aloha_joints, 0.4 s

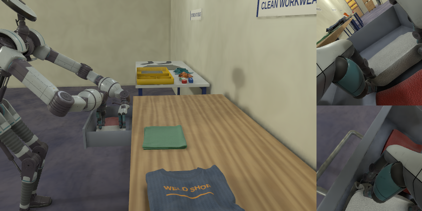R joints 74 23 -82 95 59 -68 -20, 559 70 670, -1 -34 -94, 1 94 -34, 0, tips 20 40 154, 36 57 153, 5 61 154. L joints 77 35 -81 69 125 -49 -87, 722 69 670, 0 -28 -96, 0 96 -28, 4, tips 21 -36 154, 33 -59 154, 6 -63 155. Torso joints 468. Base. Camera 846 -1888 1417, 7 95 -29, 100 -8 0
[1.352, 0.605, -1.405, 1.201, 2.176, -0.848, -1.527, 0.04, 0.021, -0.036, 0.154, 0.033, -0.059, 0.154, 0.006, -0.063, 0.155, 1.295, 0.406, -1.437, 1.658, 1.027, -1.193, -0.342, 0.00, 0.020, 0.040, 0.154, 0.036, 0.057, 0.153, 0.005, 0.061, 0.154, 0.468, 0.000, 0.000, 0.000]

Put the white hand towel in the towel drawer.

[1.355, 0.607, -1.407, 1.206, 2.171, -0.847, -1.518, 0.00, 0.023, -0.053, 0.149, 0.030, -0.060, 0.153, 0.006, -0.066, 0.153, 1.297, 0.407, -1.436, 1.664, 1.026, -1.197, -0.337, 0.00, 0.023, 0.054, 0.149, 0.030, 0.060, 0.152, 0.006, 0.066, 0.153, 0.467, 0.000, 0.000, 0.000]
